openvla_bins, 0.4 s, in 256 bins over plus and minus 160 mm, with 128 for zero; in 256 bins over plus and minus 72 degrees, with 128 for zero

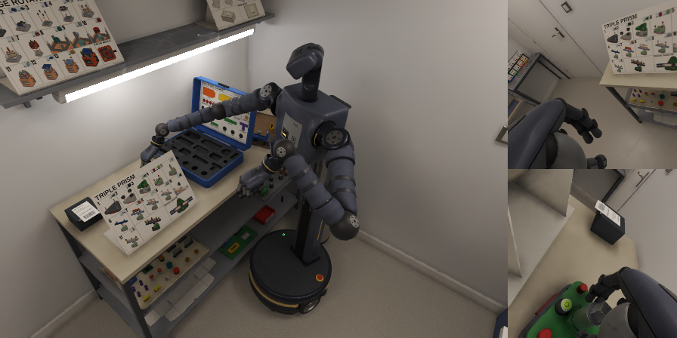R -538 1 1705, -1 77 64, -73 43 -53, 38, tips 15 20 124, 23 73 125, 6 73 125, -10 41 65, -22 39 59. L -11 91 1150, -2 77 64, 98 -11 15, 21, tips 15 -29 125, 24 -65 125, 7 -65 125, -10 -41 66, -21 -39 60. Base. Camera 1192, 2 -77 -64

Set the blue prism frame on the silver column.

130 94 100 128 127 127 102 128 128 128 128 128 128 128 128 128 128 128 128 128 128 128 128 128 128 128 128 128 57 128 128 128 128 128 128 128 128 128 128 128 128 128 128 128 128 128 128
